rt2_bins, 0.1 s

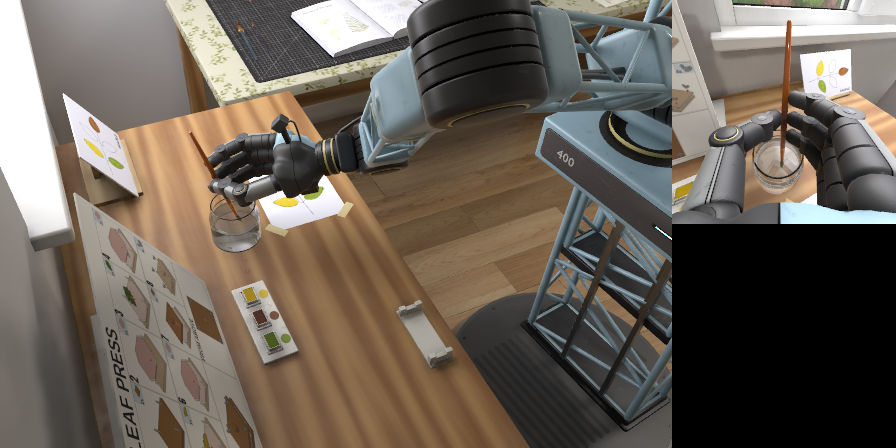R 629 -381 133, 80 -53 -30, -55 -83 0, 4, tips 0 -14 176, 30 13 177, 0 13 177, -30 14 177. Camera 925 460 910, -37 -60 -71, -85 52 1

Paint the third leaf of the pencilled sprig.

0 130 132 128 128 128 128 255 128 128 128 128 128 128 128 128 128 128 128 128
